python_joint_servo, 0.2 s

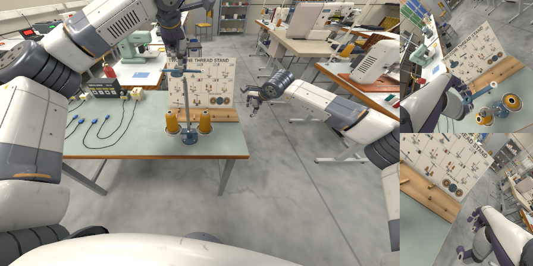R joints 84 36 -82 85 -121 66 -135, 681 -152 141, 0 0 -100, 99 15 0, 41, tips 15 8 117, 15 86 118, 6 44 74, -9 41 66, -22 39 59. L joints 105 32 -75 84 74 -100 57, 614 152 352, -14 -2 -99, -98 -15 14, 14, tips 15 -32 124, 24 -60 125, 6 -62 125, -10 -43 56, -22 -42 51. Torso joints 608. Camera 128 12 557, 66 10 -74, 15 -99 0
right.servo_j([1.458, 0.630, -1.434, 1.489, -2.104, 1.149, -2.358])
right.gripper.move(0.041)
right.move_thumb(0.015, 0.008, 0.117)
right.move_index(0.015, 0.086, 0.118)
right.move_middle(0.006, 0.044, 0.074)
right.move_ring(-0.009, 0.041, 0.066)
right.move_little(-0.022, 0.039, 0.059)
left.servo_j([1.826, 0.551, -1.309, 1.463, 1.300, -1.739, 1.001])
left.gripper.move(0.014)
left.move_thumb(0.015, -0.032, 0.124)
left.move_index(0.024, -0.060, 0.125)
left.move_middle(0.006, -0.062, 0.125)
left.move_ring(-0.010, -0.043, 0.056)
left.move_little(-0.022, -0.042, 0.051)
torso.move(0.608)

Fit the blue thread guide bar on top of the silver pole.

right.servo_j([1.457, 0.629, -1.435, 1.488, -2.105, 1.149, -2.358])
right.gripper.move(0.042)
right.move_index(0.015, 0.085, 0.118)
right.move_middle(0.006, 0.044, 0.073)
right.move_little(-0.021, 0.039, 0.059)
left.servo_j([1.862, 0.558, -1.310, 1.541, 1.349, -1.781, 1.074])
left.gripper.move(0.000)
left.move_thumb(0.015, -0.044, 0.121)
left.move_index(0.023, -0.054, 0.123)
left.move_middle(0.006, -0.056, 0.122)
left.move_little(-0.021, -0.041, 0.051)
